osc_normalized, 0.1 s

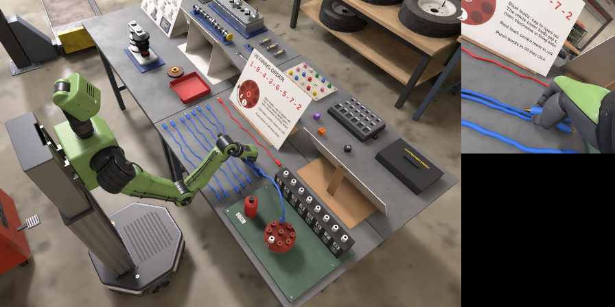R 613 -210 841, 4 3 -100, 97 -23 4, 2, tips 15 34 124, 17 59 126, 6 44 68, -10 42 60. Base. Camera 46 -890 2113, 33 48 -81, 82 -57 0

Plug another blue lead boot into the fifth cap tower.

[0.000, 0.000, 0.000, 0.000, 0.000, 0.000, 0.75, 0.007, -0.005, -0.001, -0.008, 0.012, 0.003, 0.000, 0.000, 0.000, 0.000, -0.009, 0.003, 0.000, 0.000, 0.000]
